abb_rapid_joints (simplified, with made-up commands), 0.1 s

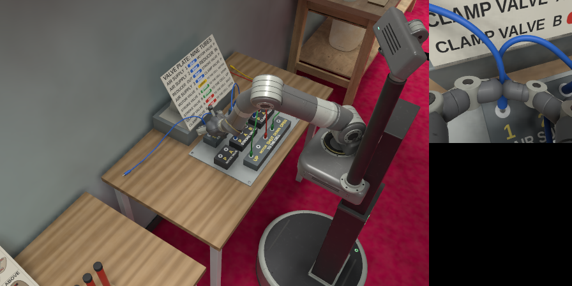R joints -48 53 -34 121 33 -29 123, 674 73 935, 72 -22 -65, -29 -96 0, 0, tips 0 -10 159, 30 94 176, 0 11 161, -30 95 176. Torso joints 862. Base. Camera -166 1181 2344, 39 -55 -74, -81 -58 0
MoveAbsJ [-48.3,53.1,-33.6,120.6,32.8,-28.5,122.6], v10, fine, tool0;
g_MoveTo 0.0;
Set_thumb [0.0,-9.7,158.6];
Set_index [30.3,94.4,175.8];
Set_middle [0.0,11.0,160.9];
Set_ring [-30.3,94.6,176.1];
Set_torso [861.8];
Set_base [0.0,0.0,0.0];

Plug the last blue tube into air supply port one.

MoveAbsJ [-47.8,53.3,-32.5,121.2,33.0,-29.8,123.8], v80, fine, tool0;
Set_thumb [0.0,7.7,145.7];
Set_index [30.3,95.1,175.8];
Set_middle [0.0,-17.3,140.0];
Set_ring [-30.3,94.3,176.8];
Set_torso [860.2];
Set_base [-0.1,0.0,0.0];
